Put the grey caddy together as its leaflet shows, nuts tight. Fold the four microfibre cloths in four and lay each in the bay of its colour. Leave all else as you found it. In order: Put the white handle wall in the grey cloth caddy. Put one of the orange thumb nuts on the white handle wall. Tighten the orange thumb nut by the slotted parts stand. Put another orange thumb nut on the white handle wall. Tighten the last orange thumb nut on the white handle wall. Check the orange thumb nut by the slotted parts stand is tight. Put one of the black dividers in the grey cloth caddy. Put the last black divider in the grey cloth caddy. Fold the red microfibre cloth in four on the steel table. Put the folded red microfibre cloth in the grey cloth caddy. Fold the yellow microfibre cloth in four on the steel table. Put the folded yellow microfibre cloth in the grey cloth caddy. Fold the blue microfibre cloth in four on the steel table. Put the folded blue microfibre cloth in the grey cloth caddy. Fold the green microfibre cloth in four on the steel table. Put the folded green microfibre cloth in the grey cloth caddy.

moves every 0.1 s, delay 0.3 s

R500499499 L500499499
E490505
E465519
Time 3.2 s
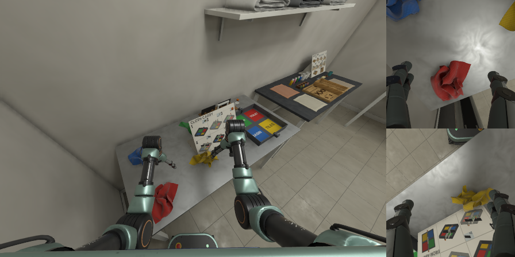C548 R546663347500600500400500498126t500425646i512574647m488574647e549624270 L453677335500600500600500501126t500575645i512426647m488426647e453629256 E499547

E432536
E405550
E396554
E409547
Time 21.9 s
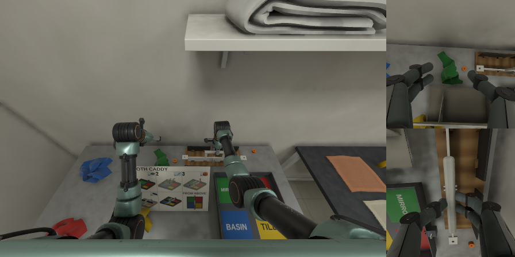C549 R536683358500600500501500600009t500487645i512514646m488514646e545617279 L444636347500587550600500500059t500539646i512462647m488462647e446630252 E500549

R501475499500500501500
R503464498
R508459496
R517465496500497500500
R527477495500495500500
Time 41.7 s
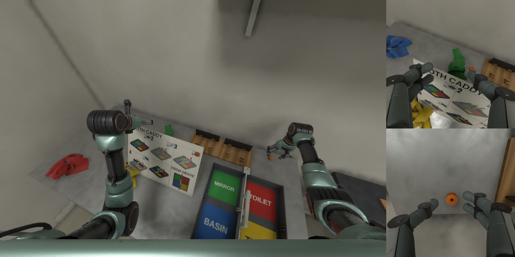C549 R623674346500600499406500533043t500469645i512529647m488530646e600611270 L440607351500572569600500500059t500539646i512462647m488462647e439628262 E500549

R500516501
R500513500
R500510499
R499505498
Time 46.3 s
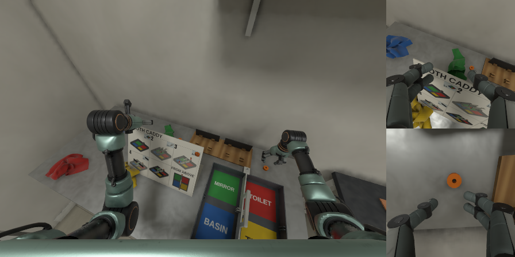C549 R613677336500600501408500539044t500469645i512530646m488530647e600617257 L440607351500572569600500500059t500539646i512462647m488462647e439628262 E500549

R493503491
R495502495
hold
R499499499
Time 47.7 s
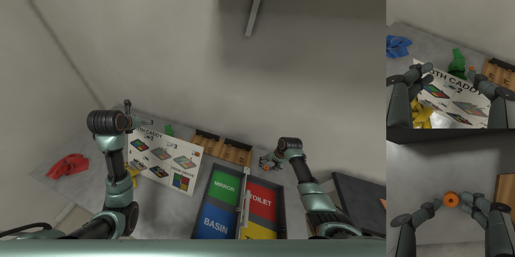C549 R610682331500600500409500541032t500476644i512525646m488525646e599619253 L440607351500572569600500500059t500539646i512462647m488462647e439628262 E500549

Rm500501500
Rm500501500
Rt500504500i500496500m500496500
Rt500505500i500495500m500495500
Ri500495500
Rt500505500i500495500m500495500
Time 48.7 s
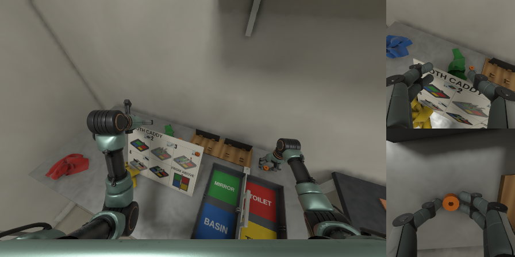C549 R610685332500600500409500541026t500478645i512521647m488521647e598620253 L440607351500572569600500500059t500539646i512462647m488462647e440628262 E500549

Rt500501499i500499499m500499499
Rt500505498i500497498m500496498
Rt500509497i500496498m500494498
R499500499m500495499
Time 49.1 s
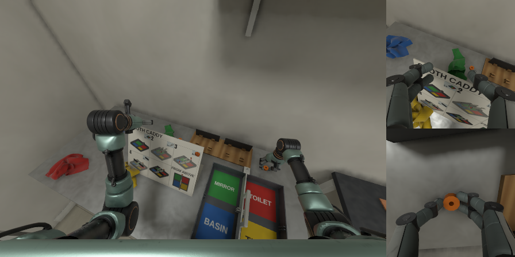C549 R610685332500600500409500541022t500479646i512517647m488519647e598620253 L440607351500572569600500500059t500539646i512462647m488462647e440628262 E500549

Rt500507498
Rm500495499
hold
R499499499
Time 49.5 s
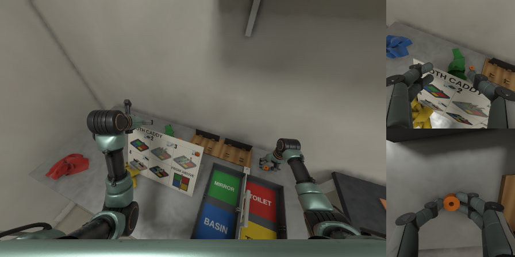C549 R610685332500600500409500541020t500481645i512517646m488519646e598620253 L440607351500572569600500500059t500539646i512462647m488462647e440628262 E500549

R499496499
R499492499
R500489499
R500488499
R500489499
R499489500
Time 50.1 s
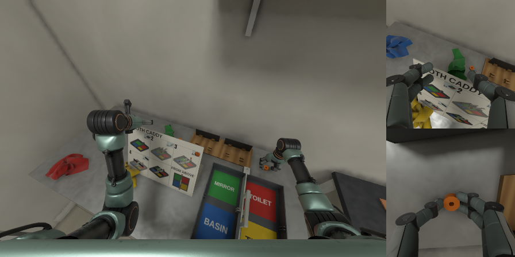C549 R610683331500600500409500541020t500481645i512517646m488519647e599619253 L440607351500572569600500500059t500539646i512462647m488462647e439628262 E500549

hold
hold
hold
R498490498500495500500
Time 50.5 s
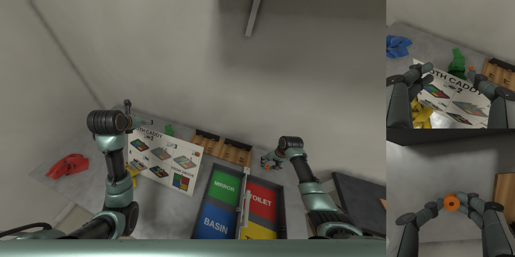C549 R610680331500600500409500541020t500481645i512517646m488519647e600619252 L440607351500572569600500500059t500539646i512462647m488462647e439628262 E500549

R496480498500490500500
R494473497501485500500
R492472497501482500500
R489479496500480500500
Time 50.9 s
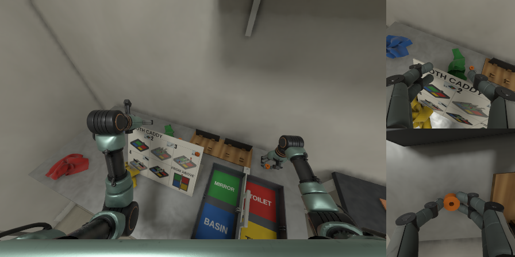C549 R609677331500600500407500537020t500481645i512517646m488519647e601618252 L440607351500572569600500500059t500539646i512462647m488462647e439628262 E500549

R487490496500480500500
R485496496500480500500
R485496495500480500500
R485495495500480500500
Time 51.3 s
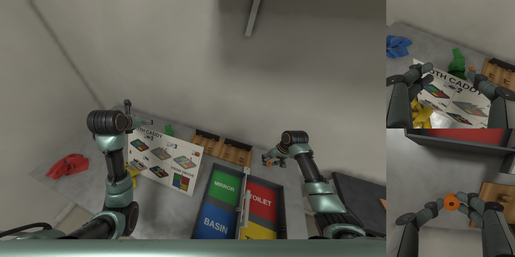C549 R606668331500600500401500512020t500481645i512517646m488519647e603618251 L440607351500572569600500500059t500539646i512462647m488462647e439628262 E500549

R485496495500480500500
R485496496500480500500
R485496496500480500500
R485496496500480500500
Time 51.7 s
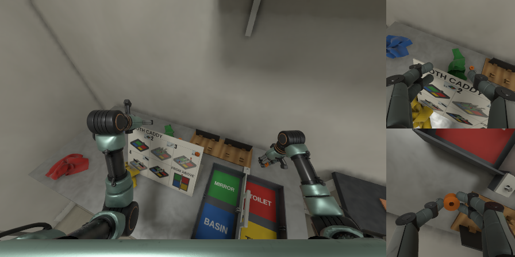C549 R601667329500600501401500487020t500481645i512517646m488519647e601619250 L440607351500572569600500500059t500539646i512462647m488462647e439628262 E500549

R485496495499480500500
R485496495500480500500
R485496496500481500500
R485497496500480500500
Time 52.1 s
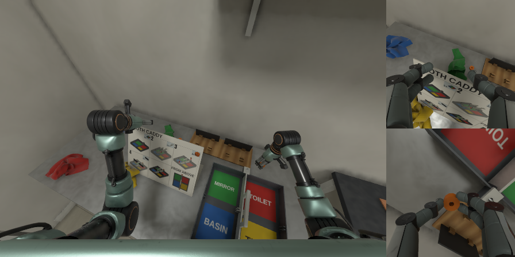C549 R595666328500600500408500460020t500481645i512517646m488519647e597621249 L440607351500572569600500500059t500539646i512462647m488462647e440628262 E500549

R484497496500480500500
R484499496500480500500
R483500496500480500500
R484501496500480500500
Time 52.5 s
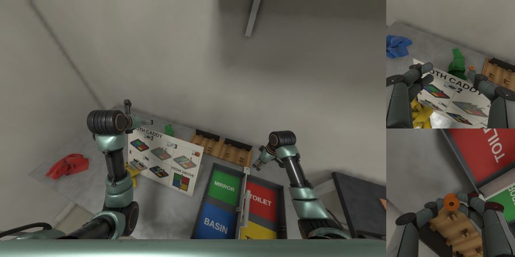C549 R588664326500600500426500433020t500481645i512517646m488519647e592624249 L440607351500572569600500500059t500539646i512462647m488462647e440628262 E500549

R483500497500480500500
R483501497500480500500
R484501497500481500500
R487501496500484500500
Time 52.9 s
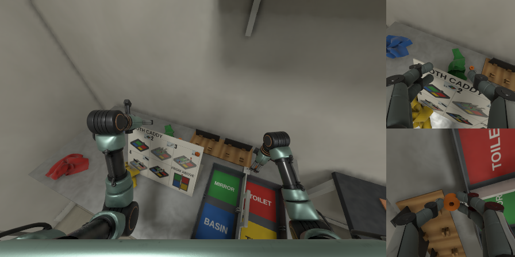C549 R582665325500600500445500417020t500481645i512517646m488519647e587626248 L440607351500572569600500500059t500539646i512462647m488462647e440628262 E500549

R490500497500488500500
R494499498500493500500
hold
hold
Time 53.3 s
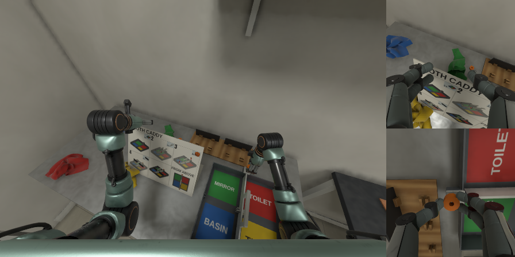C549 R576665324500600500470500405020t500481645i512517646m488519647e580629248 L440607351500572569600500500059t500539646i512462647m488462647e440628262 E500549

hold
R500501499
R501503499501500500500
R501504499
R501503499
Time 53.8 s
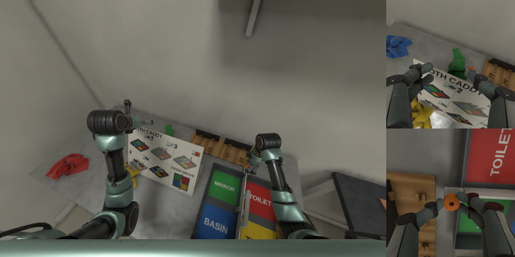C549 R575665324500600500474500403020t500481645i512517646m488519647e579629248 L440607351500572569600500500059t500539646i512462647m488462647e440628262 E500549

R500503499
R500503499
hold
hold
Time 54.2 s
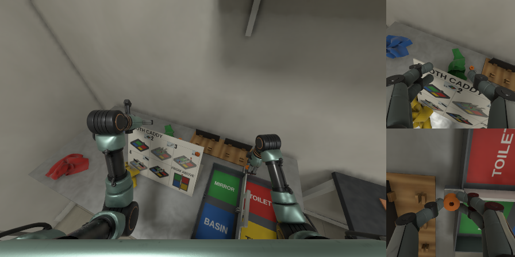C549 R575667324500600500474500403020t500481645i512517646m488519647e579629247 L440607351500572569600500500059t500539646i512462647m488462647e440628262 E500549

hold
R499500499
hold
R500500499
hold
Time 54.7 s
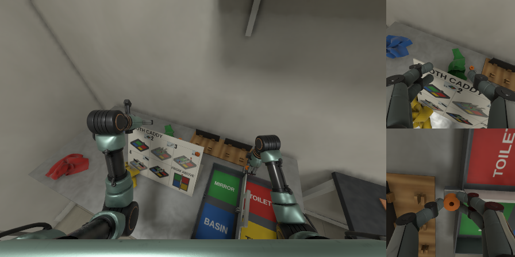C549 R575668324500600501474500403020t500481645i512517646m488519647e579629246 L440607351500572569600500500059t500539646i512462647m488462647e440628262 E500549

hold
hold
R500500499
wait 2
R499499500
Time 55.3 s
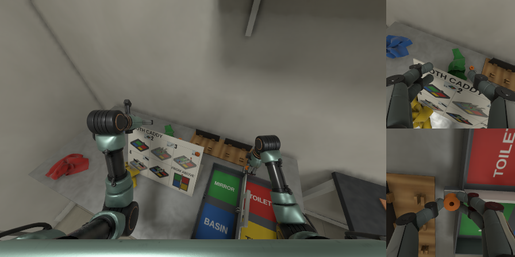C549 R575669324500600501474500403020t500481645i512517646m488519647e579629246 L440607351500572569600500500059t500539646i512462647m488462647e440628262 E500549

hold
Ri500496499m500494498
R500499499500503499500
R500499499500519500500
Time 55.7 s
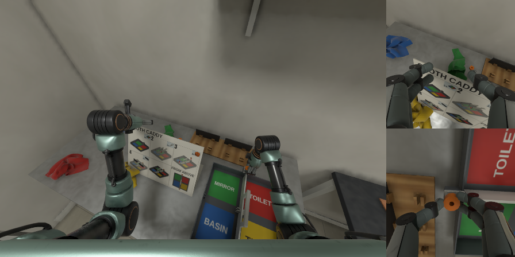C549 R575669324500600500474500403020t500481645i512518646m488519647e579629247 L440607351500572569600500500059t500539646i512462647m488462647e440628262 E500549

R500499499500537500500
R500499499501547500500
R500499499501549500500
R500499499500550500500
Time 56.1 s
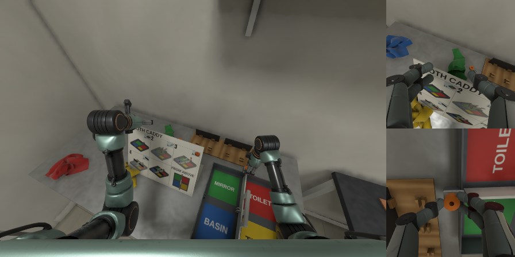C549 R575669324500600500451500413020t500481645i512517646m488519646e579629246 L440607351500572569600500500059t500539646i512462647m488462647e440628262 E500549

R500499499500550501500
R500499499500551500500
R500499498500549500500
R500499498500550500500
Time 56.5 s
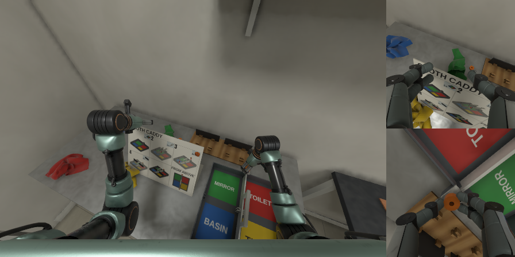C549 R575669324500600500406500465019t500481645i512517646m488519646e579629246 L440607351500572569600500500059t500539646i512462647m488462647e440628262 E500549

R500499498500549500500
R499499498500549500500
R499499499501546500500
R499499499501531500500
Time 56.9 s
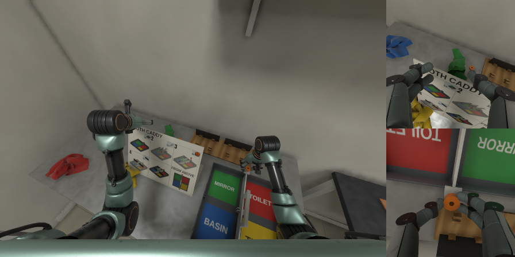C549 R575669323500600500406500534019t500481645i512517646m488519646e579629246 L440607351500572569600500500059t500539646i512462647m488462647e440628262 E500549

hold
R500499499
hold
hold
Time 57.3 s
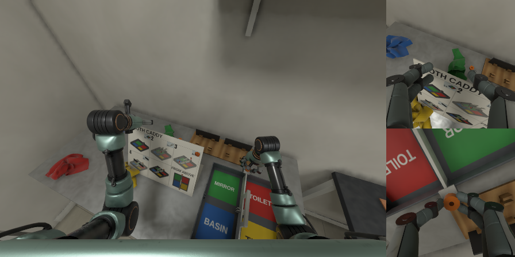C549 R575669323501600501429500570019t500481645i512517646m488518646e579630246 L440607351500572569600500500059t500539646i512462647m488462647e440628262 E500549

hold
R500500499
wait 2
R499500499500522501500
R499500499500545501500
R499500499500556501500
R499499499500557500500
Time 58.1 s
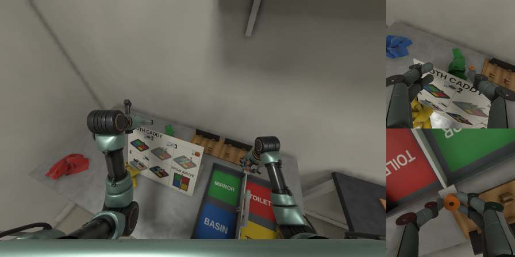C549 R575669323500600501430500571019t500481645i512517646m488518646e579630245 L440607351500572569600500500059t500539646i512462647m488462647e440628262 E500549

R499499499500557500500
R499500499500557500500
R499500499500557500500
R499499500500557500500
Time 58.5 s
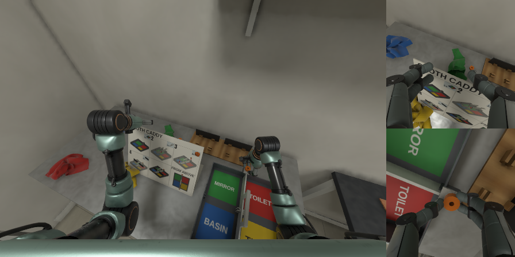C549 R575669323500600501509499600019t500481645i512517646m488518646e578630246 L440607351500572569600500500059t500539646i512462647m488462647e440628262 E500549

R499499500500557501500
R499499500501556501500
R499499500501557500500
R499499500500557500500
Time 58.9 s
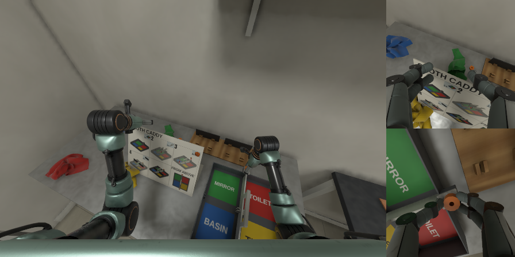C549 R575669323500600500578500563019t500481645i512517646m488518646e578630246 L440607351500572569600500500059t500539646i512462647m488462647e440628262 E500549

R499499500500556500500
R500499500500556500500
R500499500500557500500
R500499500500556501500
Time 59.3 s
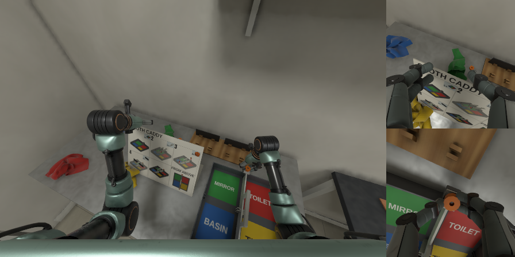C549 R574669324500600500599500489019t500481645i512517646m488519646e578630246 L440607351500572569600500500059t500539646i512462647m488462647e440628262 E500549

R500499500501557500500
R500499500501553500500
R500499500500535500500
R500499500500514500500
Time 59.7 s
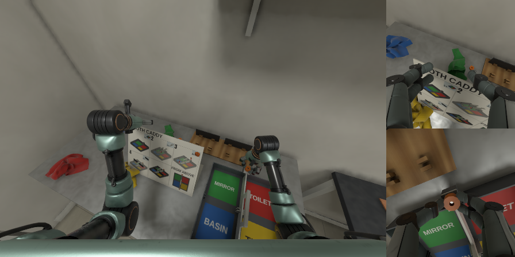C549 R575669324500600500562500422019t500481645i512517646m488519646e578630246 L440607351500572569600500500059t500539646i512462647m488462647e440628262 E500549

hold
hold
Rt500504499m500496499
Rt500501500i500499500m500498500
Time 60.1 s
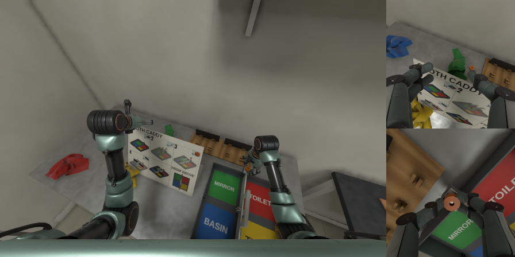C549 R575669324500600500535500406019t500482645i512518646m488519646e578630247 L440607351500572569600500500059t500539646i512462647m488462647e440628262 E500549

Rt500499500i500501500m500501500
Rt500498500i500502500m500502500
Rt500497500i500503500m500503500
Rt500495500i500504500m500504500
Rt500493500i500508500m500507500
Rt500494500
Ri500504500m500503500
hold
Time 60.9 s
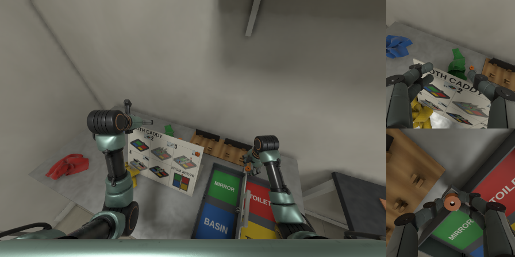C549 R575669324500600501535500406028t500477645i512522647m488523647e578630247 L440607351500572569600500500059t500539646i512462647m488462647e440628262 E500549

hold
hold
R500499498500479500500
R499499498500458500500
R499499498500448500500
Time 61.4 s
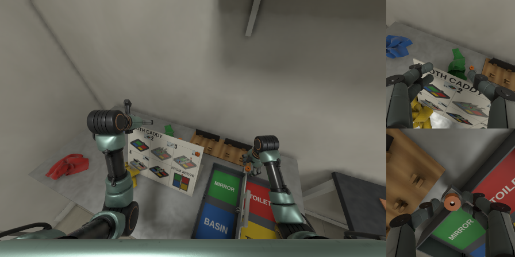C549 R575669324500600501535500406038t500472645i512527647m488527647e578630247 L440607351500572569600500500059t500539646i512462647m488462647e440628262 E500549

R499499499500447500500
R499499499500446500500
R499499498500445500500
R499499498500446499500
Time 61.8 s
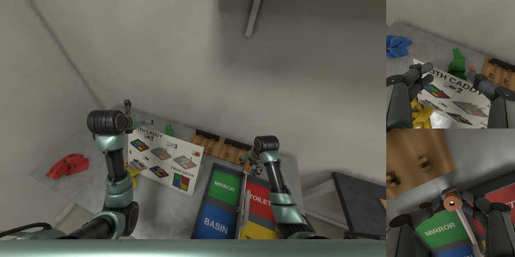C549 R575669324500600501585500447038t500472645i512527647m488527647e578630246 L440607351500572569600500500059t500539646i512462647m488462647e440628262 E500549

R500499498500446499500
R500499498500446500500
R501500498500447500500
R501500498500447500500
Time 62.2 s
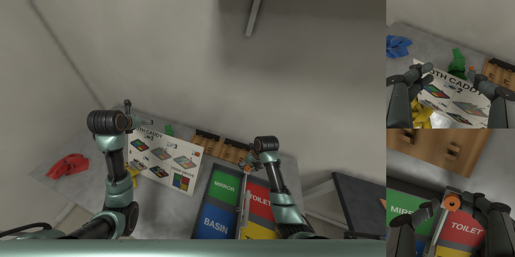C549 R574669324500600500598500521038t500472645i512527647m488527647e577630246 L440607351500572569600500500059t500539646i512462647m488462647e440628262 E500549

R500499498500446500500
R500499498500446500500
R500499499500445499500
R501499499500447499500
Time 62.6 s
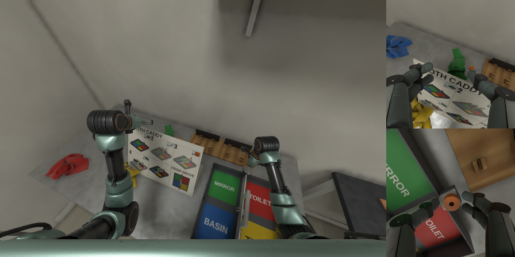C549 R575669323500600500557500582038t500472645i512527647m488527647e578630246 L440607351500572569600500500059t500539646i512462647m488462647e440628262 E500549

R501499499500446500500
R501499499500446500500
R501499499500445500500
R500499500500446500500
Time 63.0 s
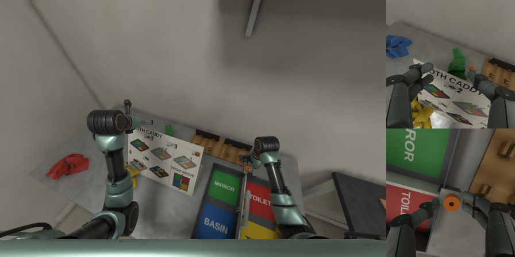C549 R575669323500600500485500599038t500472645i512527647m488527647e579630245 L440607351500572569600500500059t500539646i512462647m488462647e440628262 E500549

R500499500500446499500
R500499500500446499500
R500499500500445500500
R500499500500446500500
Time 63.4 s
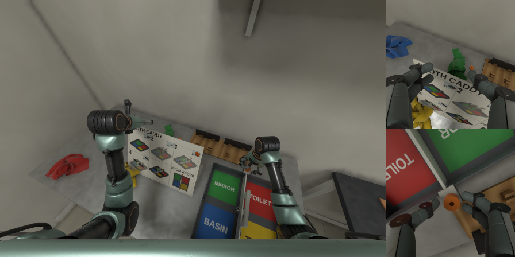C549 R575669323500600500420500560038t500472645i512527647m488527647e579630246 L440607351500572569600500500059t500539646i512462647m488462647e440628262 E500549

R500499500500447500500
R500499500500445499500
R500499500500445499500
R499499500500446500500
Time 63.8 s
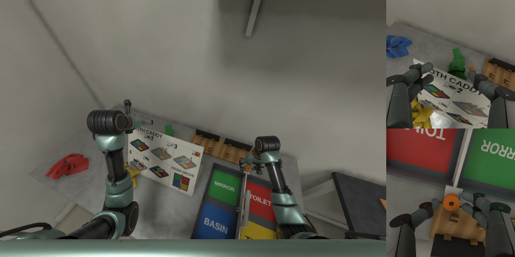C549 R575669324500600500401500488038t500472645i512527647m488527647e579629246 L440607351500572569600500500059t500539646i512462647m488462647e440628262 E500549

R499499500500446500500
R499499500500446500500
R499499499500450500500
R499499499500468500500
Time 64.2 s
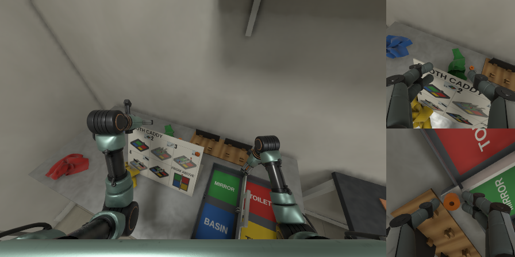C549 R575669324500600500437500422038t500472645i512527647m488527647e579629246 L440607351500572569600500500059t500539646i512462647m488462647e440628262 E500549

R500499499501486500500
hold
R500499499
Rt500503500i500497500m500497500
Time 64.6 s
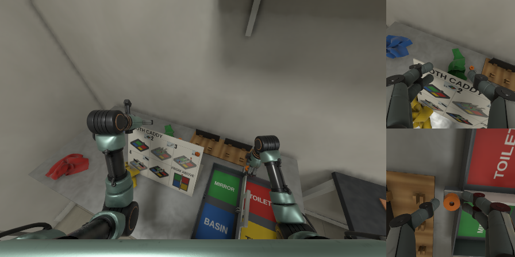C549 R575669324500600500480500402038t500472645i512527647m488527647e579629246 L440607351500572569600500500059t500539646i512462647m488462647e440628262 E500549

R500500499t500503499i500497499m500497499
R500501499t500502500i500497500m500497500
Rt500503500
Rt500499500i500501500m500501500
Rt500500501i500500501m500499500
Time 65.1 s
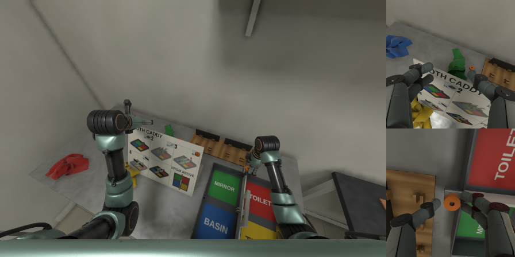C549 R575669324500600501480501402033t500475645i512524646m488525646e579630246 L440607351500572569600500500059t500539646i512462647m488462647e440628262 E500549

Rt500499500i500500501
Rt500504500i500496500m500496500
Rt500506500i500494500m500495500
hold
Rt500505500i500494500m500495500
Rt500503500i500495500m500495500
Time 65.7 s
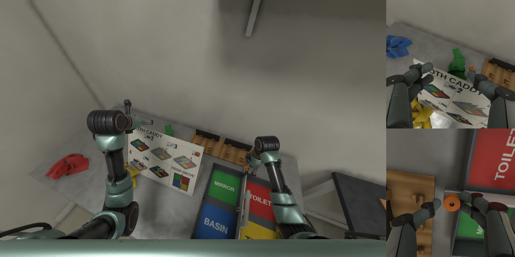C549 R575669324500600501480501402029t500476645i512523647m488523646e579630246 L440607351500572569600500500059t500539646i512462647m488462647e440628262 E500549

Rt500501500i500499500m500499500
Rt500506498i500496499m500497499
Rt500510496i500494497m500494497
Rt500512495i500491497m500492497
Ri500492497
Rt500511496i500491497m500491497
hold
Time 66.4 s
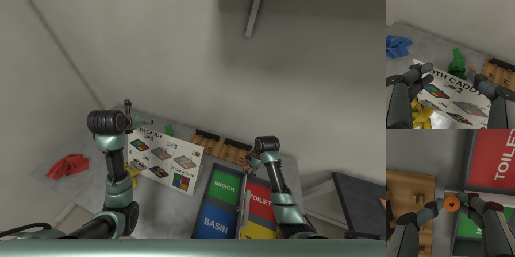C549 R575670324500600501480501402020t500482645i512518646m488519646e579630246 L440607351500572569600500500059t500539646i512462647m488462647e440628262 E500549

hold
R500499499500521500500
R500499499500542500500
R500499499500552500500
R500499499500555500500
R500499499500554500500
R500499499500554500500
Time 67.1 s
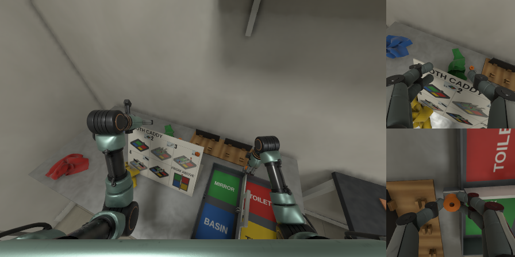C549 R575670324500600501446500416019t500482645i512517646m488519646e579630246 L440607351500572569600500500059t500539646i512462647m488462647e440628262 E500549

R500499498500554500500
R500499498501554500500
R499499499501554500500
R499499499500551501500
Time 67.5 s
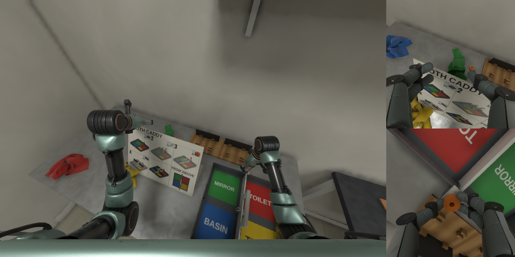C549 R576670324500600500403500477019t500482645i512517646m488519646e579630246 L440607351500572569600500500059t500539646i512462647m488462647e440628262 E500549

R499499499500532501500
R500499499500513500500
Rt500509497i500494498m500493498
Rt500508498i500495499m500494499
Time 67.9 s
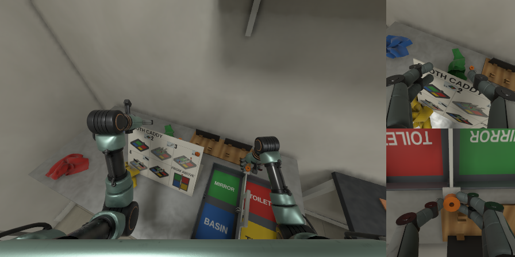C549 R575670323500600500411500546019t500481645i512517646m488519646e579630246 L440607351500572569600500500059t500539646i512462647m488462647e440628262 E500549

R500499499500504500500
R500499499500521500500m500494498
R499499499500541500500t500508497
R499499499501552500500
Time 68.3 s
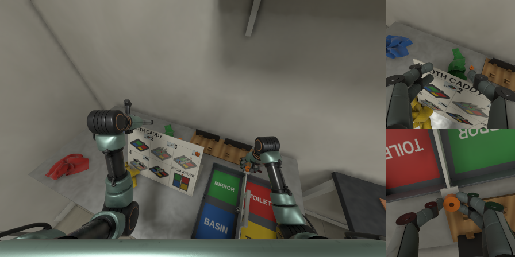C549 R575670323500600500414500551020t500481645i512517646m488519646e579630246 L440607351500572569600500500059t500539646i512462647m488462647e440628262 E500549

R499499499501555500500
R499499499500554501500
R499499499500553501500
R499499499500555500500
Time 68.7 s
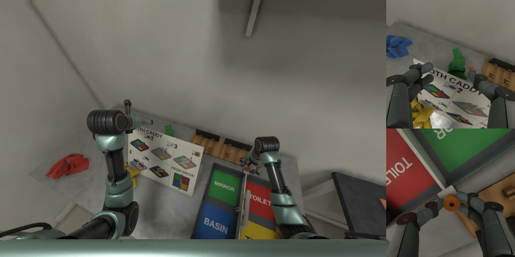C549 R575670323500600501455500589020t500481646i512518647m488519646e578630245 L440607351500572569600500500059t500539646i512462647m488462647e440628262 E500549

R499499500500554500500
R499499500501553500500
R499499500501550500500t500509497i500494498m500493498
R499499500500533500500
